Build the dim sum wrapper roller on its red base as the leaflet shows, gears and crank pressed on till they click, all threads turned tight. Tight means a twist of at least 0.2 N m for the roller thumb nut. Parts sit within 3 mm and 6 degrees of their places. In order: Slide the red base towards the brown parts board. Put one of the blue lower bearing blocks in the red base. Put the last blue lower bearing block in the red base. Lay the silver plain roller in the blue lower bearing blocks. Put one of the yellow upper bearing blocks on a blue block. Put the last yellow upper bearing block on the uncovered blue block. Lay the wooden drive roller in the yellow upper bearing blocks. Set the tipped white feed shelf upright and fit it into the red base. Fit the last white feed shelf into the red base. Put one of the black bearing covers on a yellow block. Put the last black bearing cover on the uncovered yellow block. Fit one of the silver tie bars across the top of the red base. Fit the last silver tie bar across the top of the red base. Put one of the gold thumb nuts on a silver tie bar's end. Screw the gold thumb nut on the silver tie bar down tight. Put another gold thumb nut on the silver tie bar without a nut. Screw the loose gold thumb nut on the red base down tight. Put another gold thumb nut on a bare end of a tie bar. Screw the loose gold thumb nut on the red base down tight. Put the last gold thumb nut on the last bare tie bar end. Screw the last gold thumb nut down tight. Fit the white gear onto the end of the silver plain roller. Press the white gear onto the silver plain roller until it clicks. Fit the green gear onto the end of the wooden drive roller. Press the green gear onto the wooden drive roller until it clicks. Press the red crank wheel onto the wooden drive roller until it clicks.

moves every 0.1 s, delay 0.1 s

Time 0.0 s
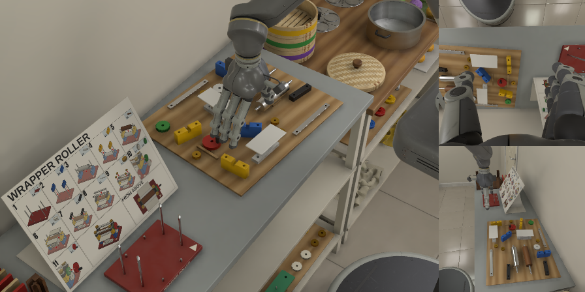C546 R514788555500600500436500423152t500408676i530590678m500590678r470590678e592658557

hold
B503500506
B510500520
B518501539
R498501499 B524501552
B525501554
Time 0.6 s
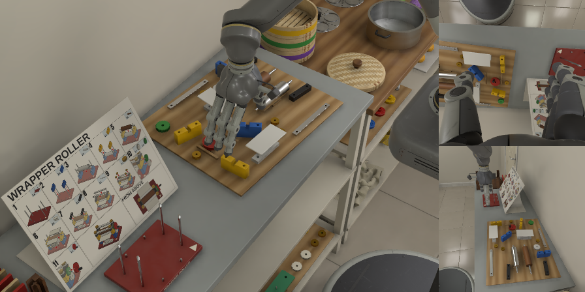C546 R507788545500600500444500417152t500408676i530590678m500590678r470590678e583658554

B523501549
B517501537
B509500518
R501499501
R502499502
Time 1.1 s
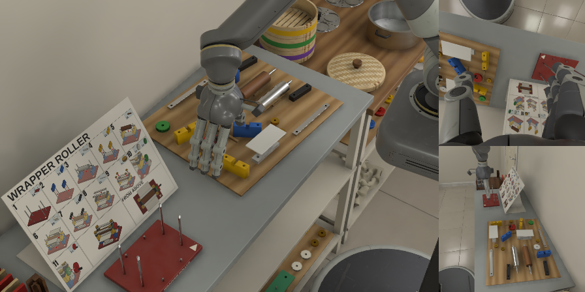C546 R499789533500600500454500411152t500408676i530590678m500590678r470590678e575658551

hold
hold
hold
hold
R497494496500505500500
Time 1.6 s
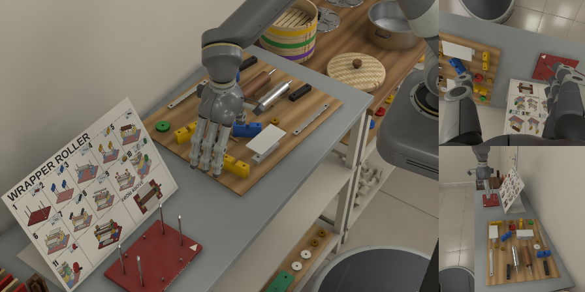C546 R500789533500600500453500412152t500408676i530590678m500590678r470590678e575658551

R491491491500511500500
R482499483500519500500
R475510476500527500500
R470517472500533500500
R468520469500536500500
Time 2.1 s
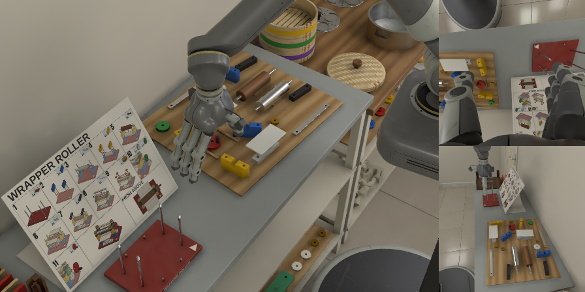C546 R491789525500600500426500433152t500408676i530590678m500590678r470590678e570661547

R467520468500537501500
R467520469500537501500
R467520469500537501500
R467520469500537501500
R467520468500537501500
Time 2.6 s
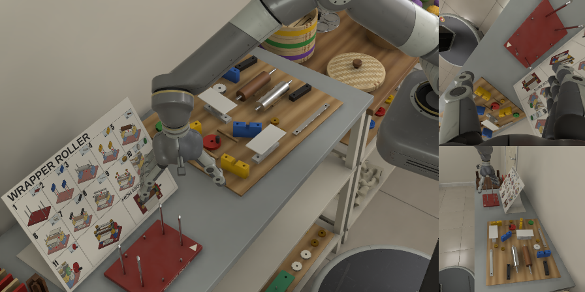C546 R473800508501600500400501497152t500408676i530590678m500590678r470590678e554677532

R468520469500537501500
R470521472500534502500
R475521476500528502500
R484519485499517501500
R492517494499508501500
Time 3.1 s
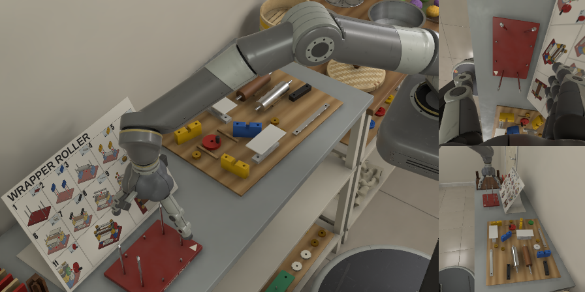C546 R458812492501600501417500556152t500408676i530590678m500590678r470590678e544698517

R497510500
R500504501
hold
hold
hold
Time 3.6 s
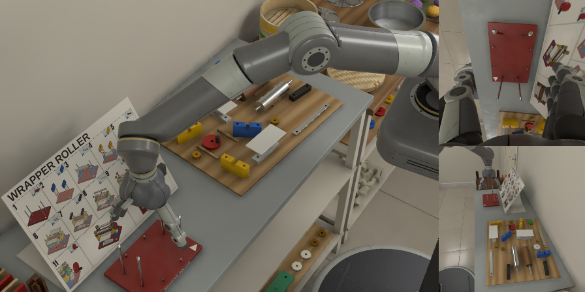C546 R457816492500600500419500559152t500408676i530590678m500590678r470590678e542703516

R501508500
R502517501
R502527501
R501532500
R501535500
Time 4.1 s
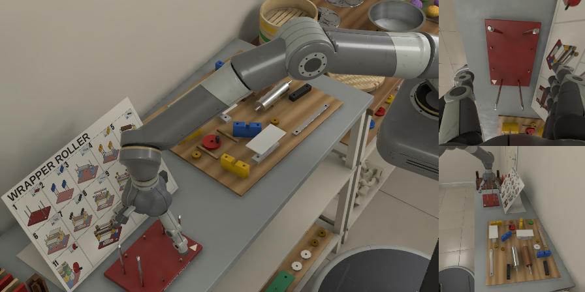C546 R457826492500600500419500559152t500408676i530590678m500590678r470590678e540709515

R500534500
R500533500
R500530500
R500523500
R500517500
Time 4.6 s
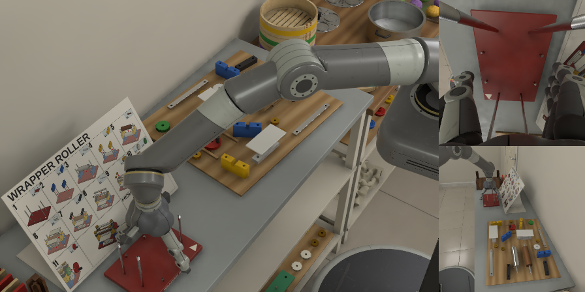C546 R457842492500600500419500559152t500408676i530590678m500590678r470590678e537719515

R500513500
R500511500
R501507500
hold
hold
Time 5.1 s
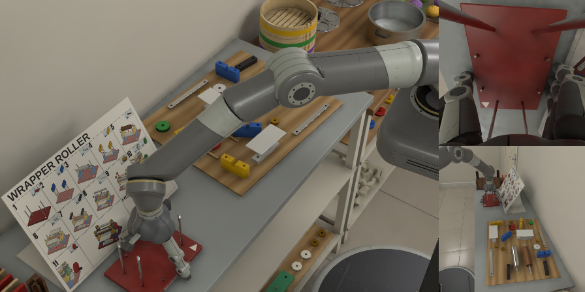C546 R457848492500600500419500559152t500407676i530590678m500590678r470590678e536724514

hold
Rt500505500i500495500m500495500r500495500
hold
Ri500495500m500495500r500495500
Rt500504500i500495500m500495500r500495500
Rt500499500i500495500m500495500r500495500
Rt500499500i500495500m500495500r500495500
Ri500498500m500498500r500494500
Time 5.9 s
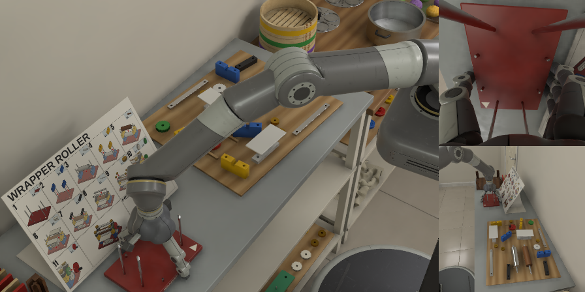C546 R457848492500600500419500559149t500412676i530584678m500584678r470584678e536724514

Rt500517504i500493502m500493502r500493502
Rt500534507i500485504m500485504r500486504
Rt500548506i500477505m500477505r500478505
R500499501t500544506i500476505m500476505r500476505
R500495502t500544504i500475504m500475504r500475504
